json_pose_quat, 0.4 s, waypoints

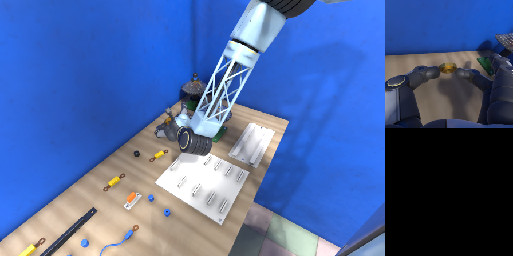R 811 25 50, 93 -9 -36, 1 -97 25, 30, tips 0 -30 158, 30 95 176, 0 24 160, -30 94 176. Camera 184 282 597, 64 -39 -66, -53 -85 -1
{"arm": {"position": [0.811, 0.025, 0.050], "rotation": [0.101, 0.823, 0.071, 0.554], "gripper": 0.030, "thumb": [0.000, -0.030, 0.158], "index": [0.030, 0.095, 0.176], "middle": [0.000, 0.024, 0.160], "ring": [-0.030, 0.094, 0.176]}}

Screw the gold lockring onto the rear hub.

{"arm": {"position": [0.811, 0.025, 0.024], "rotation": [0.102, 0.822, 0.074, 0.556], "gripper": 0.016, "thumb": [0.000, -0.025, 0.156], "middle": [0.000, 0.018, 0.157]}}
